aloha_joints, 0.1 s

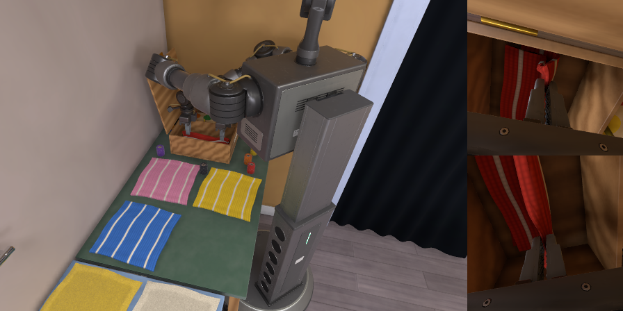R joints 83 -11 -119 79 -61 -2 135, 450 42 83, 0 0 -100, 73 -68 0, 6. L joints 86 13 -124 73 -55 6 -160, 573 173 83, 0 0 -100, 73 -68 0, 4. Torso joints 838. Base. Camera -543 641 969, 62 -43 -65, -52 -85 6
[1.497, 0.227, -2.168, 1.280, -0.958, 0.098, -2.788, 0.04, 1.445, -0.193, -2.085, 1.383, -1.069, -0.034, 2.352, 0.05, 0.838, 0.000, 0.000, 0.000]

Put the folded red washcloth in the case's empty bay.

[1.470, 0.188, -2.178, 1.201, -0.946, 0.118, -2.809, 0.01, 1.425, -0.179, -2.103, 1.352, -1.047, -0.035, 2.312, 0.07, 0.838, 0.000, 0.000, 0.000]
